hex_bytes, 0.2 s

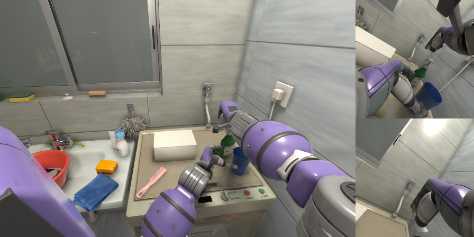R 186 318 582, -2 76 65, 3 -65 76, 0, tips 21 45 81, 18 48 125, 6 44 74, -10 40 66. L 190 421 448, 89 35 30, 32 0 -95, 92, tips 15 7 124, 21 -100 125, 4 -100 125, -12 -101 122. Camera 1432, 0 49 87, 100 0 0

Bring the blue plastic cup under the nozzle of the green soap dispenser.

7FF8107EC800800800FFF8008008008008008008008008008008008008188007F780080080009C800800800800800800800800800800800800
